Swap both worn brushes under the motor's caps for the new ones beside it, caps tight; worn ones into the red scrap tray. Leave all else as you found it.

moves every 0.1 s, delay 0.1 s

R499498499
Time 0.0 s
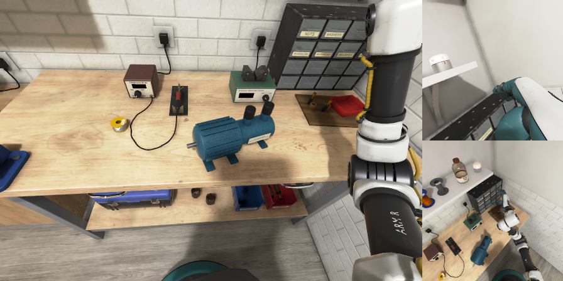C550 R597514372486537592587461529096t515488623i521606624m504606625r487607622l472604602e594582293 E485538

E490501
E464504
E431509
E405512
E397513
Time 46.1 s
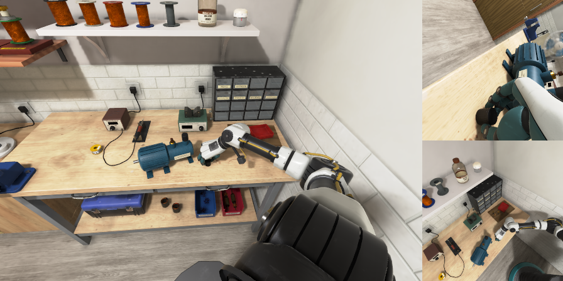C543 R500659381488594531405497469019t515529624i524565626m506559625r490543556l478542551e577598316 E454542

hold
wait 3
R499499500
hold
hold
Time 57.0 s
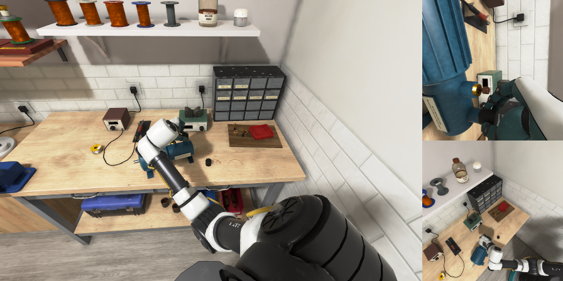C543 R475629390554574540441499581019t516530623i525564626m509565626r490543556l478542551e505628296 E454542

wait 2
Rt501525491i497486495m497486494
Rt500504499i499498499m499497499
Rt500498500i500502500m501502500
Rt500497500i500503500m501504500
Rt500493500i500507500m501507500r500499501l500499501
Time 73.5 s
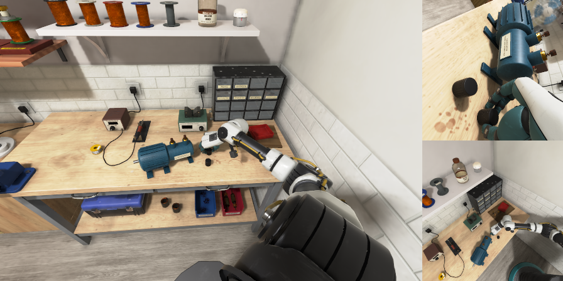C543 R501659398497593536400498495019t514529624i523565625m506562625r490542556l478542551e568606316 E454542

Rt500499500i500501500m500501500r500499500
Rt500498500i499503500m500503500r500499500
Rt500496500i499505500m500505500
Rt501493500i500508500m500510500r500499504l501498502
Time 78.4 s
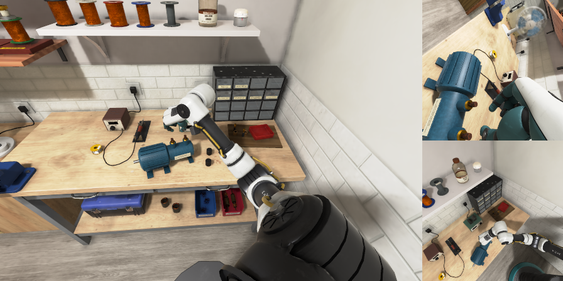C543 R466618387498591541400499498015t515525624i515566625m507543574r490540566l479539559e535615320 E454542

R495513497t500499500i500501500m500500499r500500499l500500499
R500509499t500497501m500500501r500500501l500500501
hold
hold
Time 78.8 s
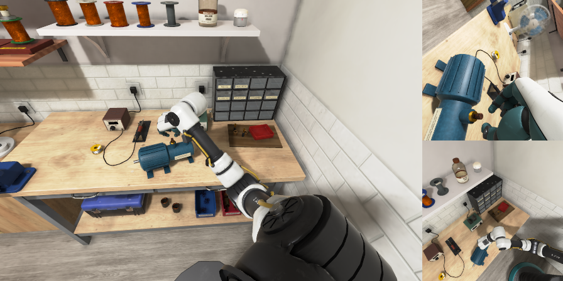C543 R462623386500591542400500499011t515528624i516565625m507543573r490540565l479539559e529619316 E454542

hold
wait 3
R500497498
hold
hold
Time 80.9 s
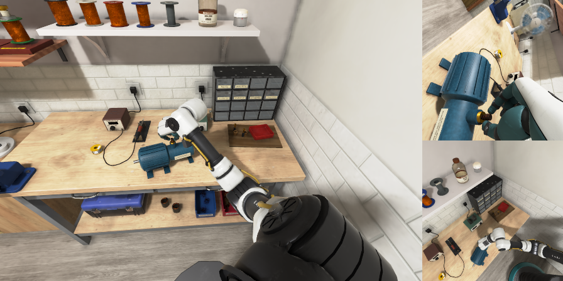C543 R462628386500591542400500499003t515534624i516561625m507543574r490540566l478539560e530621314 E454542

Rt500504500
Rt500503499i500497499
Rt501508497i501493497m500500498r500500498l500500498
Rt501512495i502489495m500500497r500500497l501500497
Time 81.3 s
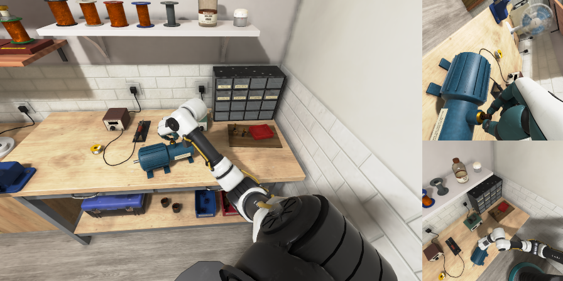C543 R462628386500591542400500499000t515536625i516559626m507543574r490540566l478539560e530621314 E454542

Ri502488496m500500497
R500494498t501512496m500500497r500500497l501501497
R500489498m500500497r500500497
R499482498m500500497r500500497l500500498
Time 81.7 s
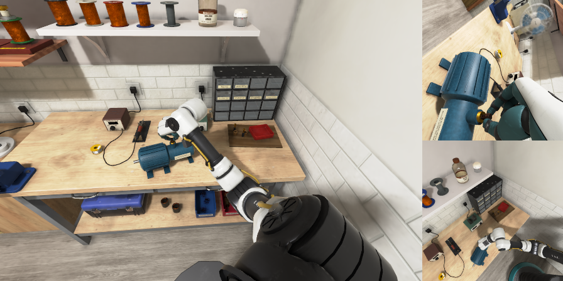C543 R462628386500591542400500499000t516537624i516558625m507543571r490540563l479539556e530621314 E454542

R500478499m500500497r500500497l500500498
R500476499
R500478499m500500497r500501497l500501498
R500485498t500509497i501490496m500500497l500501498
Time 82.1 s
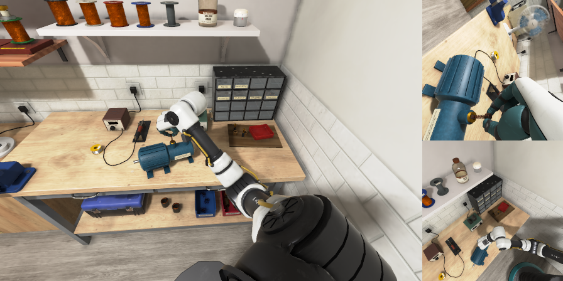C543 R462621386499591542400500499000t516537624i516558625m507544567r491540559l479540554e529619317 E454542

Rt500505499i500494498
Rt501504499i501496499m500501499r499502499
R500498499m500501500r499501500l500500501
Rm500500501r500500501
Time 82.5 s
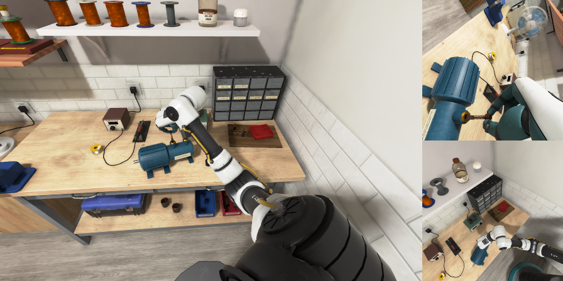C543 R462618386500591542400500499000t515536624i516558625m507544564r490542557l479541552e528618318 E454542

R501494500i500495498
R503487502499502500500
R508483508497505500500
R515486515495509500500
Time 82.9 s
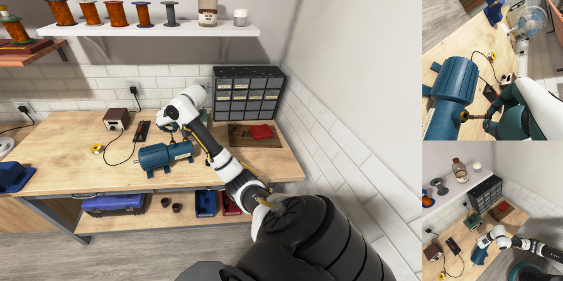C543 R463616386500591542400500500000t515536624i516558625m507544565r490542558l478541553e528617319 E454542

R522493520494512500500
R526497523494514500500
R527500523494515501500
R528502523495515501500
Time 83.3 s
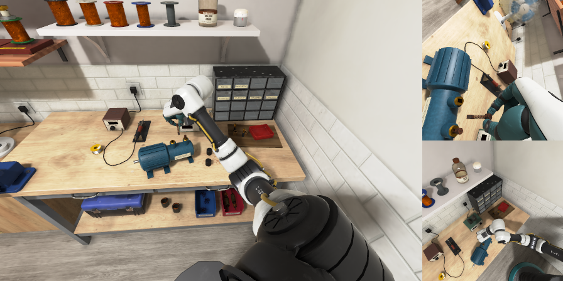C543 R470613393505594535401500513000t515536624i516558625m507544565r490542558l478541553e532611324 E454542

R530503522495515501500
R530504521495515500500
R531505521496515500500
R531506521496515500500
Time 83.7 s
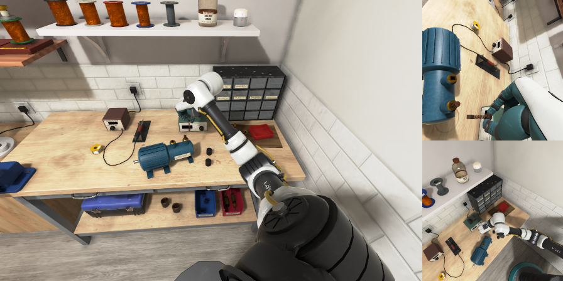C543 R481615402510596526406501533000t515536624i516558625m507544565r490542558l478541553e539607327 E454542

R533506520497515501500
R534505520497515501500
R535505518497514501500
R536505517498514501500
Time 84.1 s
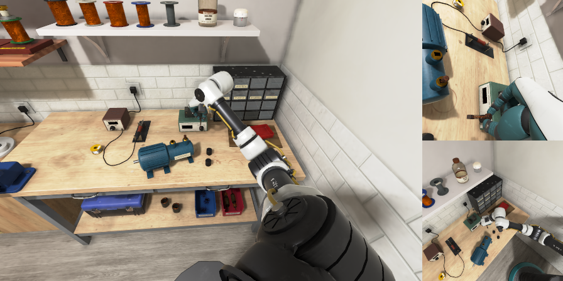C543 R493618410514597519414502551000t515536624i516558625m507544565r490542558l478541553e546603328 E454542

R537506517498515501500
R537506517499515501500
R537506516499514501500
R538506516499514501500
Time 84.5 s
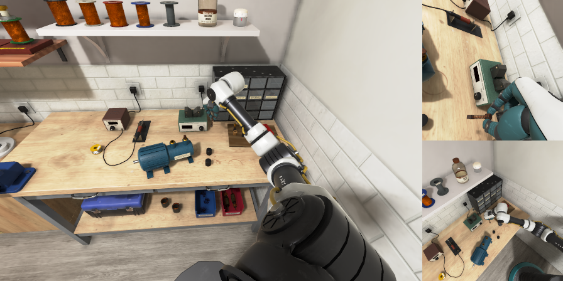C543 R507621417515598513425503566000t515536624i516558625m507544565r490542558l478541553e553599329 E454542

R539506515499514501500
R539506514500514501500
R540506513501514501500
R541506512501514502500
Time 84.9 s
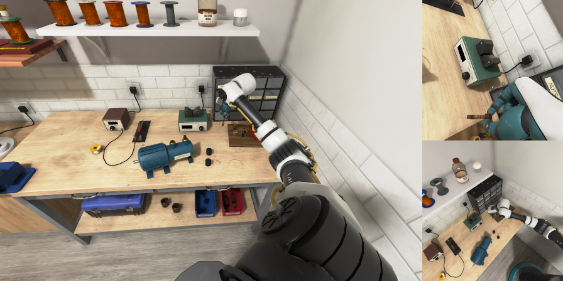C543 R522624423516598508438503578000t515536624i516558625m507544565r490542558l478541553e560595329 E454542

R541506511501514502500
R541506511501514501500
R541508510501514501500
R541508510501514501500
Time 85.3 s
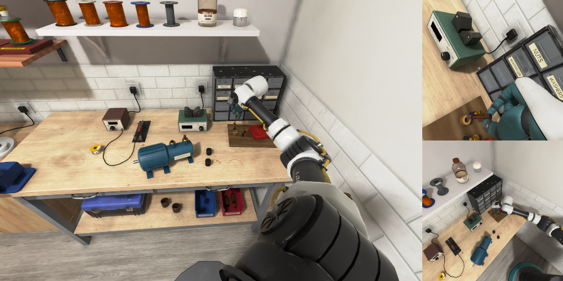C543 R537627428515599506453501588000t515536624i516558625m507544565r490542558l478541553e566591328 E454542

R541509509502514501500
R541510508503513501500
R541512507503513501500
R541514506503513501500
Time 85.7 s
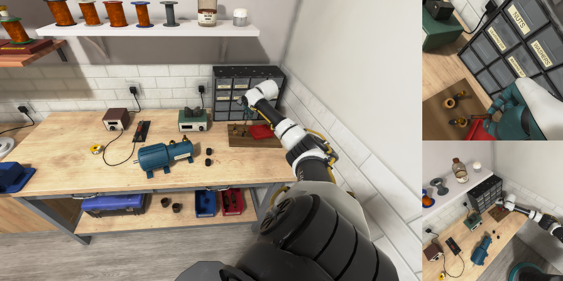C543 R552631432514599506470499595000t515536624i516558625m507544565r490542558l478541553e569589327 E454542

R536519504502511501500
R528524503502509501500
R517527501
R508526499501503500500
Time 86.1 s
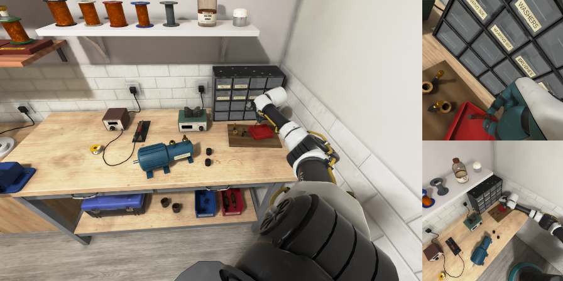C543 R566639435513599506484496599000t515536624i516558625m507544565r490542558l478541553e568590327 E454542

R505521498
R509514499
R514509500
R515509501
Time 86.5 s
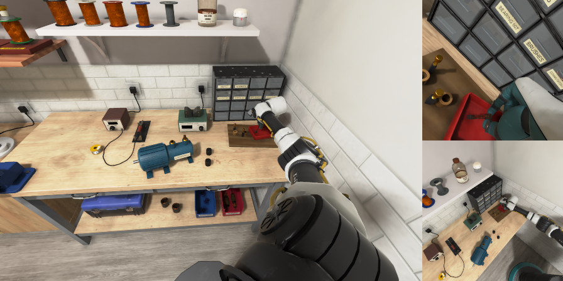C543 R570648435513599507487495599000t515536624i516558625m507544565r490542558l478541553e564593328 E454542

R511509499
Rt502507498
Rt502506498i501496499
R499497497m500500501
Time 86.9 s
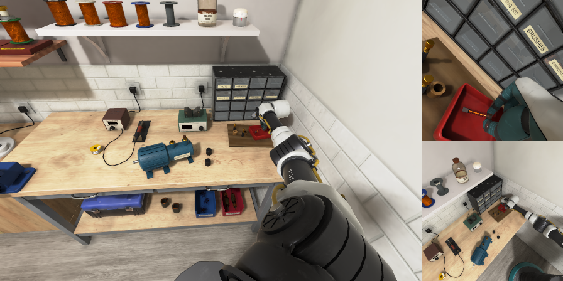C543 R575652436513599507487495599000t515537624i516558625m507544565r490542558l478541553e559592330 E454542

Rt501505499
Ri500495499
Rt500504499i500496499
Rt500501499i500499499
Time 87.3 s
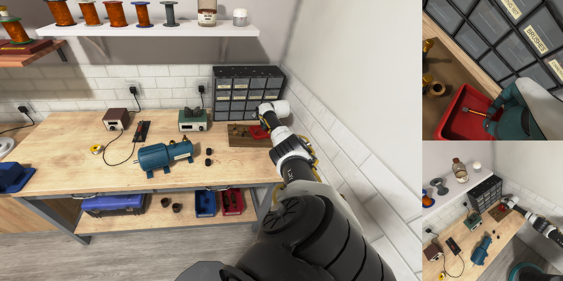C543 R575652437513599507487495599000t516537624i516558625m507544566r490542558l478541553e558592331 E454542

Rt500499500i500501500
Rt500497500i500503500
Rt501495500i500505500
Rt500492500i500507500m500499503r500500502l500500502
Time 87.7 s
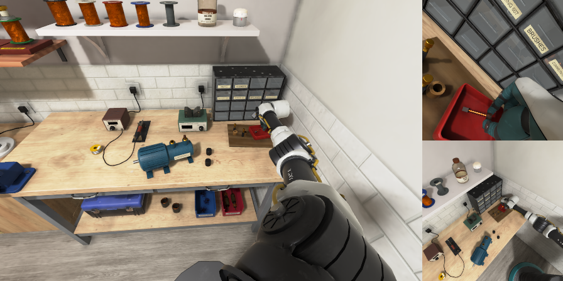C543 R575652437513599507487495599002t515535624i516560625m507544566r490542558l478541553e558592331 E454542

Ri499505500m500498504l500500503
Rm500498504r500497504l500499503
R499496496m499500502r500497504l500500503
R498488497500499499500m499500502l500500502
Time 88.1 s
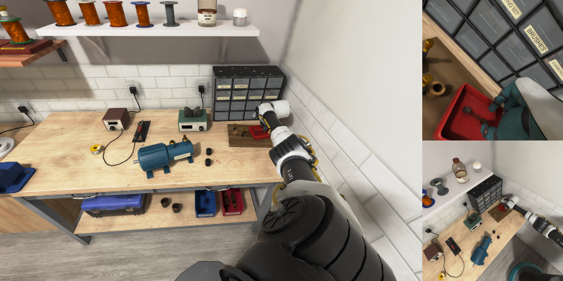C543 R575652437513599507487495599011t515528624i515566625m507542570r490541561l478540555e558592331 E454542

R495480497500498498500m500500502r500500502l500500502
R482478498501495495500m500500502r500502503l501499502
R468484498501492493500l501499502
R457491499502490491500m500501501
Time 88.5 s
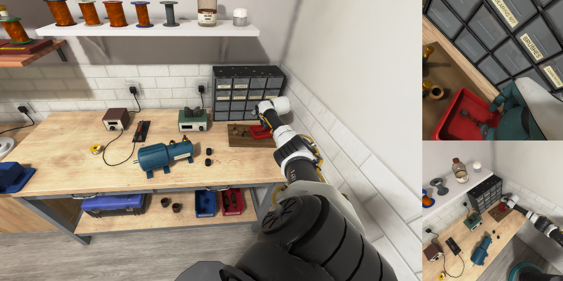C543 R573647437516598507484495599012t515527624i515567625m506542572r490539565l478540558e562592329 E454542

R453493500501490491500m500501501
R452494500501489491500m500501501
R453494500501489491500m500501501
R456494500502490491500
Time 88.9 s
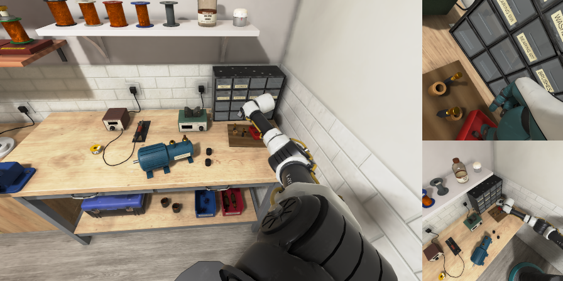C543 R556644437526596512471496596012t515527624i515567625m506543573r490540566l479539560e557597328 E454542

R458494500502491492500
R464495500501492493500
R470497500501493494500
R481500499501495495500
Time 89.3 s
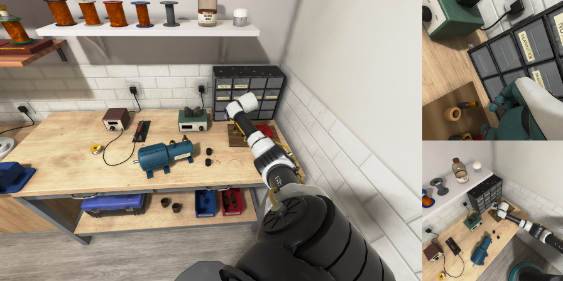C543 R541643438534592517459498591013t515527624i515567625m507543574r490540566l479539560e547601329 E454542

R489504498
R496503498500499499500
R499501498
hold
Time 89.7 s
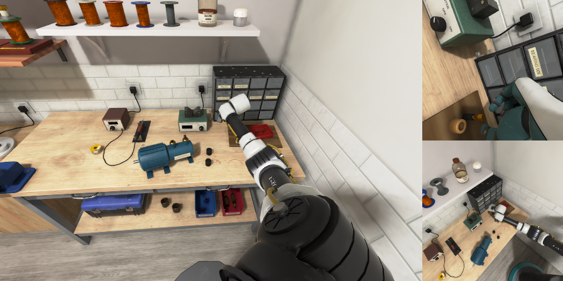C543 R536644439538591519455500589013t515527624i515567625m507543574r490540566l479539560e543603329 E454542

hold
R501505499
R502511500
R502511500
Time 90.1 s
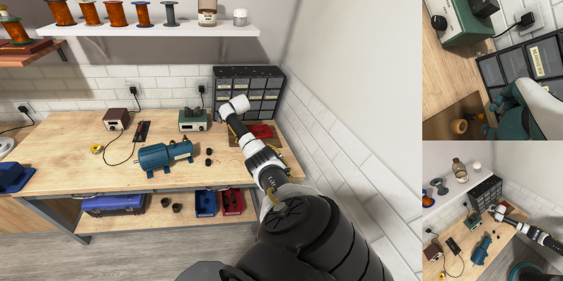C543 R536646439537591519455500589013t515527624i515567625m507543574r490540566l479539560e542603329 E454542

R501504499
hold
hold
hold
hold
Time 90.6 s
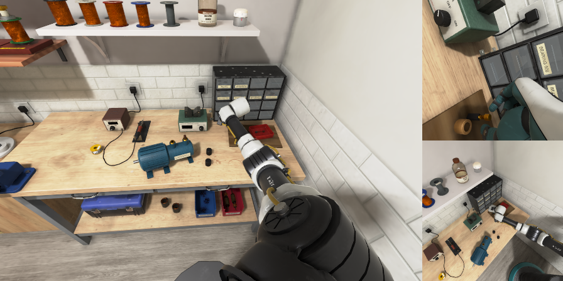C543 R536648439537591519455500589013t515527624i515567625m507543574r490540566l479539560e541603330 E454542

R500499498t499504500i500496500
R499499499
Rt500504500i501495500
Rt500503500i500495500
Rt500503500i500495500
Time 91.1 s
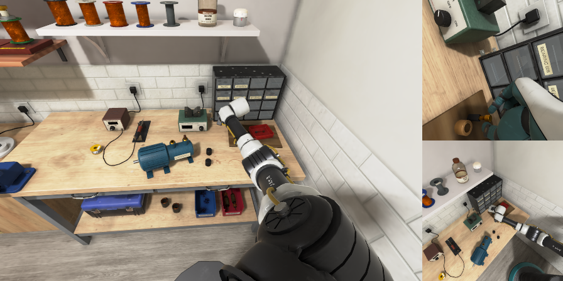C543 R536649439537591519455500589006t515532624i516562625m507543574r490540566l479539560e540603330 E454542

Rt500503500i500495500
Rt500504500i501495500
Rt500504500i501495500
Rt501503499i501496498r500500499
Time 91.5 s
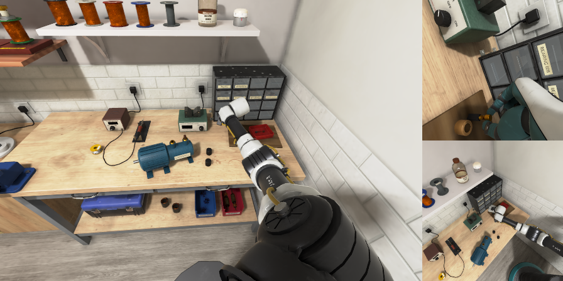C543 R536649439537591519455500589001t515534625i516557626m507543574r490540566l479539560e540603330 E454542

Rt501508497i501491496m500500497r500500497l500500498
Rt502513496i502488495
Rt501512496m500500497r500500497l501500497
R500493497t501512496m500500497r500500497
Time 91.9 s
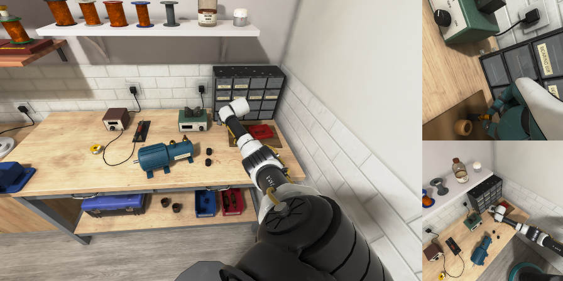C543 R536649439537591519455500589000t515535624i516556625m507543571r491540564l479539558e540603330 E454542

R500487497i502488496m500500497l501500498
R501480498m500500497r499500497l500500498
R500477498
R500482498t501507498i501491497m500500497r500500497l500500498
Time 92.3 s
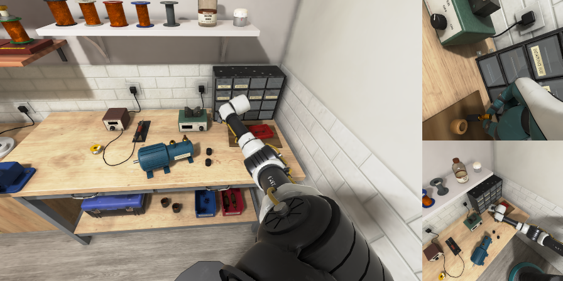C543 R536644439538591519455500589000t515536624i517556626m507544568r490540560l479540555e542603330 E454542

Rt500503499i500495498m500500497r500501498l500501498
Rm500501498
Rt501505499r500502500
Rm500500501
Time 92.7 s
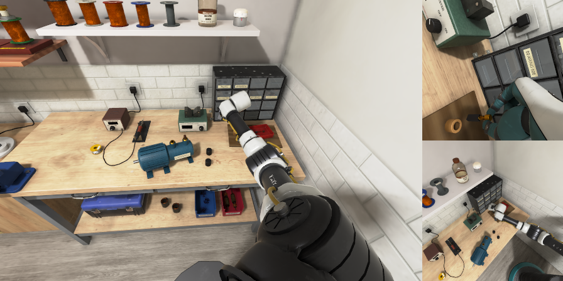C543 R536641439537591519455500589001t515535624i516556625m507544565r490541558l479541553e543602330 E454542

R500492498
R500482498
R500467498500501500500
R500454498501502500500
